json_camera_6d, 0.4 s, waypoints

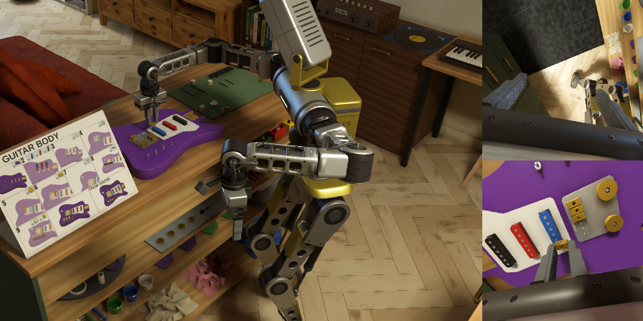R -334 -149 2045, -3 81 59, -78 35 -52, 19. L -25 154 1407, -4 81 59, -23 -58 78, 110. Base. Camera 1189, 4 -81 -59
{"right": {"position": [-0.334, -0.149, 2.045], "rotation": [0.627, 0.477, -0.615, -0.778, 0.349, -0.522], "gripper": 0.019}, "left": {"position": [-0.025, 0.154, 1.407], "rotation": [-0.972, 0.101, -0.210, -0.229, -0.581, 0.781], "gripper": 0.110}, "base": [0.000, 0.000, 0.000]}

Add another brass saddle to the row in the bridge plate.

{"right": {"position": [-0.352, -0.121, 2.019], "rotation": [0.758, 0.406, -0.511, -0.651, 0.429, -0.626], "gripper": 0.000}, "left": {"position": [-0.025, 0.153, 1.407], "rotation": [-0.972, 0.101, -0.210, -0.229, -0.581, 0.781], "gripper": 0.110}, "base": [0.000, 0.000, 0.000]}
